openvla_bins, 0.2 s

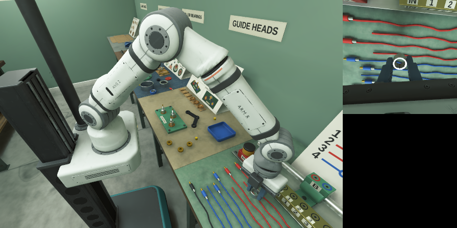R 275 255 552, 6 81 59, 54 47 -70, 27. Base. Camera 637, -6 -80 -59

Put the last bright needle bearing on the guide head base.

116 100 129 128 128 129 37 128 128 128
